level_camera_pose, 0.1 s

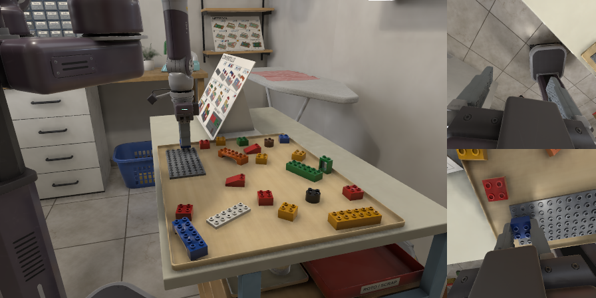R -125 315 879, 0 100 -1, 23 -1 -97, 30. L -411 50 1130, 0 100 -1, 68 0 -73, 94. Base. Camera 362, -1 37 93, 100 2 0
R469579470500600499523499403030 L397513533500600499568500427094 B500500500

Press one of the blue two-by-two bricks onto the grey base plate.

R469579470500600499523499403019
